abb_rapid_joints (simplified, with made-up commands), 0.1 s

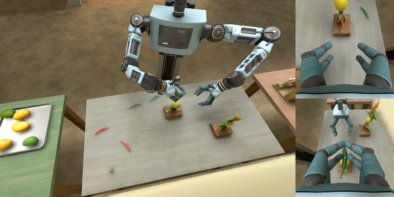R joints 55 4 -36 82 86 -96 39, 454 88 1099, -29 74 -61, 93 36 0, 0, tips 19 -6 130, 19 7 130, -19 13 131, -19 -12 131. L joints 36 96 -56 129 117 -39 36, 384 227 974, 25 -63 -73, -93 -37 0, 60, tips 18 38 131, 19 -38 131, -19 -38 131, -19 39 131. Torso joints 734. Base. Camera 889 -2 1719, -51 -11 -86, -21 98 0
T_ROB_R: MoveAbsJ [55.3,4.4,-35.6,81.7,85.7,-95.8,38.7], v10, fine, tool0;
T_ROB_R: g_MoveTo 0.0;
T_ROB_R: Set_thumb [18.6,-6.2,130.4];
T_ROB_R: Set_index [18.6,7.1,130.4];
T_ROB_R: Set_middle [-18.6,12.9,130.7];
T_ROB_R: Set_ring [-18.6,-12.1,130.8];
T_ROB_L: MoveAbsJ [35.7,96.4,-55.9,129.1,117.0,-38.7,35.6], v10, fine, tool0;
T_ROB_L: g_MoveTo 59.7;
T_ROB_L: Set_thumb [18.5,37.9,130.9];
T_ROB_L: Set_index [18.6,-38.0,131.2];
T_ROB_L: Set_middle [-18.6,-38.5,130.9];
T_ROB_L: Set_ring [-18.6,38.5,130.9];
Set_torso [733.6];
Set_base [0.0,0.0,0.0];

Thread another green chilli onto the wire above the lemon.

T_ROB_R: MoveAbsJ [55.0,4.5,-35.7,81.8,85.6,-95.7,38.5], v20, fine, tool0;
T_ROB_R: Set_thumb [18.6,-4.9,130.4];
T_ROB_R: Set_index [18.6,4.1,129.3];
T_ROB_R: Set_middle [-18.6,8.0,128.9];
T_ROB_R: Set_ring [-18.6,-6.5,129.0];
T_ROB_L: g_MoveTo 60.1;
T_ROB_L: Set_thumb [18.6,38.5,131.0];
T_ROB_L: Set_index [18.6,-38.8,131.1];
T_ROB_L: Set_middle [-18.6,-38.7,131.0];
